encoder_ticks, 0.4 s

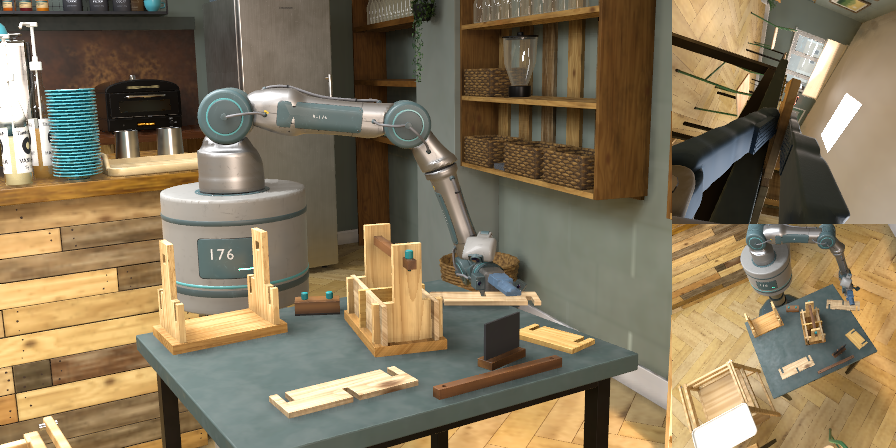R joints -87 89 72 83 -88 71, 305 588 10, 100 9 0, 0 1 100, 8. Torso joints 260. Base. Camera 1854 153 481, -98 5 -19, 6 100 -3
1055,3059,2870,2989,1050,2853,8,260,0,0,2048

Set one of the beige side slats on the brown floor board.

1055,3011,2922,2989,1050,2856,0,260,0,0,2048
